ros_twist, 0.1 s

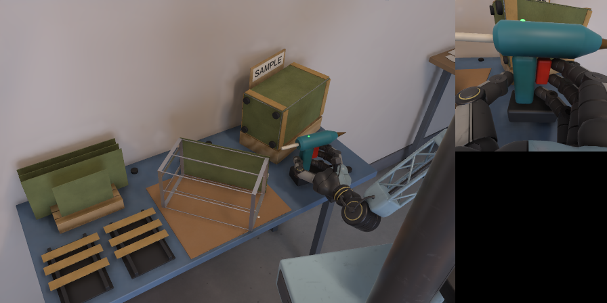R 690 -48 95, 98 18 -9, 18 -98 0, 61, tips 0 -43 176, 30 41 178, 0 41 178, -30 20 178. Base. Camera -243 426 986, 74 -16 -65, -19 -98 3

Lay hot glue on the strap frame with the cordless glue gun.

twist: {linear: {x: 0.000, y: 0.000, z: 0.000}, angular: {x: 0.00, y: 0.00, z: 0.00}}
gripper: {position: 0.061}
thumb: {thumb_x: 0.000, thumb_y: 0.000, thumb_z: 0.000}
index: {index_x: 0.000, index_y: 0.000, index_z: 0.000}
middle: {middle_x: 0.000, middle_y: 0.000, middle_z: 0.000}
ring: {ring_x: 0.000, ring_y: -0.022, ring_z: 0.000}
cmd_vel: {linear: {x: 0.000, y: 0.000}, angular: {z: 0.00}}
